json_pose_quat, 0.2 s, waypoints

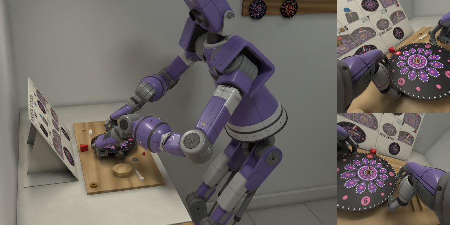R 431 -156 29, 7 12 -99, 91 -41 2, 36, tips 15 12 111, 16 81 112, 6 44 74, -10 40 66. L 499 -6 18, -10 -25 -96, -91 41 -1, 35, tips 15 -12 111, 15 -81 112, 6 -43 74, -10 -40 66. Base. Camera 727 1611 921, -26 -88 -40, -96 27 3
{"right": {"position": [0.431, -0.156, 0.029], "rotation": [0.032, -0.838, -0.541, -0.064], "gripper": 0.036, "thumb": [0.015, 0.012, 0.111], "index": [0.016, 0.081, 0.112], "middle": [0.006, 0.044, 0.074], "ring": [-0.010, 0.040, 0.066]}, "left": {"position": [0.499, -0.006, 0.018], "rotation": [0.112, 0.537, -0.832, 0.078], "gripper": 0.035, "thumb": [0.015, -0.012, 0.111], "index": [0.015, -0.081, 0.112], "middle": [0.006, -0.043, 0.074], "ring": [-0.010, -0.040, 0.066]}, "base": [0.000, 0.000, 0.000]}

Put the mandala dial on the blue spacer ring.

{"right": {"position": [0.430, -0.158, 0.030], "rotation": [0.032, -0.838, -0.541, -0.065], "gripper": 0.033, "thumb": [0.020, 0.014, 0.111], "index": [0.016, 0.080, 0.112]}, "left": {"rotation": [0.113, 0.534, -0.834, 0.079], "gripper": 0.034, "thumb": [0.017, -0.013, 0.112], "index": [0.016, -0.080, 0.112], "middle": [0.006, -0.043, 0.076]}}
